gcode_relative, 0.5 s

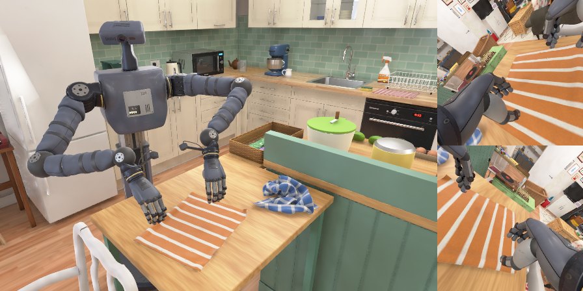R 586 -118 75, 7 7 -99, 97 23 9, 44, tips 14 17 125, 21 76 126, 4 76 125, -13 77 122, -27 79 109. L 591 88 80, 6 -7 -100, -94 34 -8, 44, tips 15 -17 125, 21 -77 126, 4 -76 125, -13 -77 122, -27 -79 109. Base. Camera 1397 -353 679, -79 47 -40, 52 85 -2

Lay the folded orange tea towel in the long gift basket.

T1 G91 G1 X-19.8 Y26.6 Z-4.5 A-0.1 B0.9 C-18.1 S44.4
T2 G91 G1 X56.9 Y-18.5 Z-6.5 A0.5 B0.7 C-17.5 S44.5
